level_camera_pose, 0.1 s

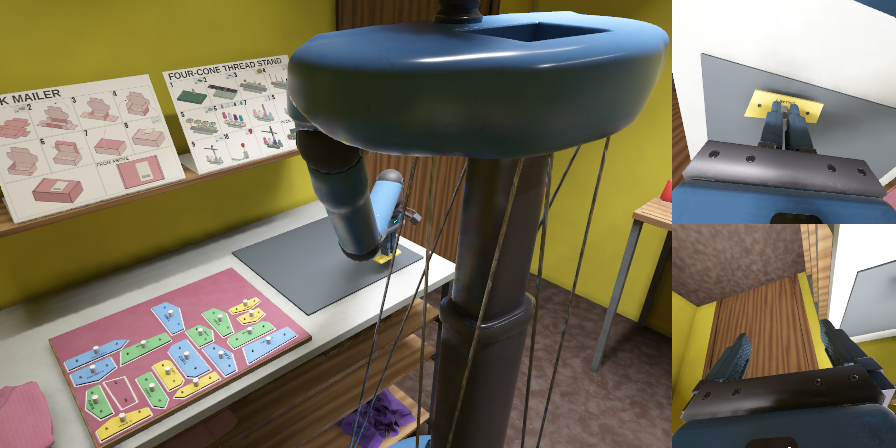R 456 675 1396, -29 82 48, -86 0 -52, 94. L 144 777 1304, 0 100 1, -72 1 -69, 11. Base. Camera 846, -1 46 89, 100 2 0
R614669599471582548414500448094 L536694576500600501428501431011 B500500500

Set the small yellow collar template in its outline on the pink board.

R614668599471582549414500448094 L523694566500600499436500424000
